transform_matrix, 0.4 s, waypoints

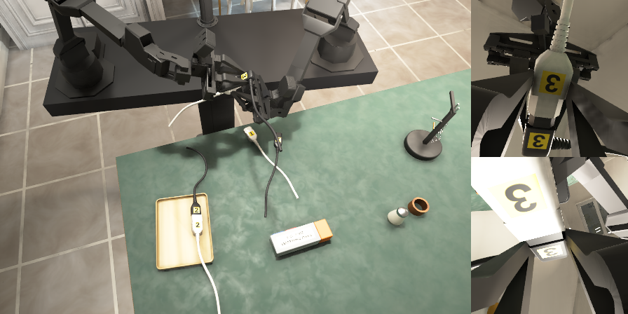R 392 61 1082, 3 95 -30, -99 7 13, 25. L 384 40 1038, 12 -71 69, 99 2 -15, 27. Camera 967 -32 1644, -52 6 -85, 13 99 -1
right matrix: -0.141 -0.990 0.027 0.392 -0.296 0.068 0.953 0.061 -0.945 0.126 -0.303 1.082; gripper: 0.025
left matrix: -0.094 0.989 0.117 0.384 -0.701 0.018 -0.713 0.040 -0.707 -0.150 0.691 1.038; gripper: 0.027

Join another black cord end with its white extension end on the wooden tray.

right matrix: -0.140 -0.990 0.028 0.390 -0.295 0.068 0.953 0.059 -0.945 0.125 -0.301 1.082; gripper: 0.020
left matrix: -0.094 0.989 0.117 0.383 -0.701 0.018 -0.713 0.039 -0.707 -0.150 0.691 1.038; gripper: 0.022
